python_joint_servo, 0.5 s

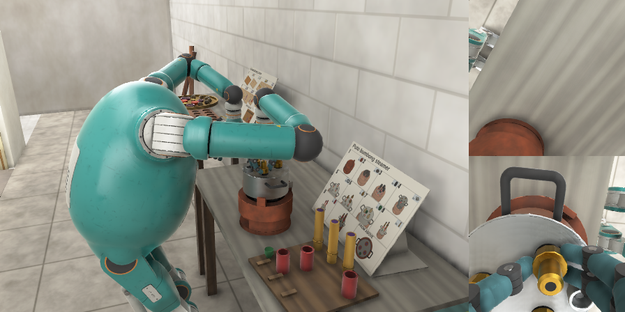R joints 94 40 -62 115 88 -99 -94, 381 -31 232, 0 0 -100, -99 -13 0, 22, tips 0 -19 145, 12 20 146, -12 20 146. L joints 97 84 -85 133 -91 75 101, 362 245 190, 0 2 -100, 87 50 1, 126, tips 0 95 132, 12 -93 134, -12 -93 134. Torso joints 444. Base. Camera -86 -1190 769, 28 89 -37, 95 -31 -2
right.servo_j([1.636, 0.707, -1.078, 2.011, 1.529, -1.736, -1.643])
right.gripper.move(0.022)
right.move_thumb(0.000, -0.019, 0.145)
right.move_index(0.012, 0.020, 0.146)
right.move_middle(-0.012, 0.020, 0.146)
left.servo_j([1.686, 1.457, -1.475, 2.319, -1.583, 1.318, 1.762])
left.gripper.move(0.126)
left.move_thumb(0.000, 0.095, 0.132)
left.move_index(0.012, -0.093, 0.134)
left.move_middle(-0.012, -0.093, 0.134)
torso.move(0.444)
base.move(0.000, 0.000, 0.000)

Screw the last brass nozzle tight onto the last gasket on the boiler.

right.servo_j([1.611, 0.699, -1.060, 2.014, 1.517, -1.754, -0.735])
right.gripper.move(0.007)
right.move_thumb(0.000, 0.000, 0.137)
right.move_index(0.012, 0.005, 0.141)
right.move_middle(-0.012, 0.003, 0.141)
left.servo_j([1.688, 1.458, -1.474, 2.319, -1.582, 1.319, 1.761])
left.move_thumb(0.000, 0.095, 0.131)
left.move_index(0.012, -0.094, 0.134)
left.move_middle(-0.012, -0.094, 0.134)
